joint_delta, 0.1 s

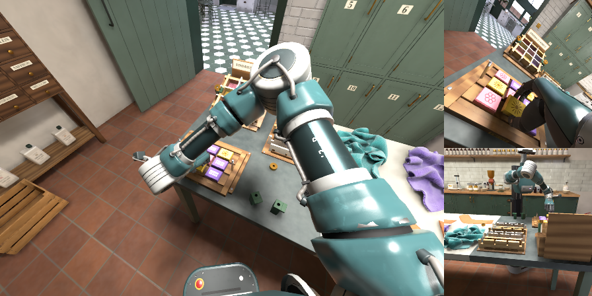R joints 102 0 -121 111 60 -100 148, 466 44 60, 21 -14 -97, 81 -53 25, 37, tips 15 20 124, 24 72 125, 6 72 125, -10 40 62, -19 36 57. Torso joints 639. Base. Camera 129 -9 554, 62 -7 -78, -10 -99 0

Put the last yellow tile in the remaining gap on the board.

R497498500496504500495485t502520495i499490498m500492498r500500500l500501499
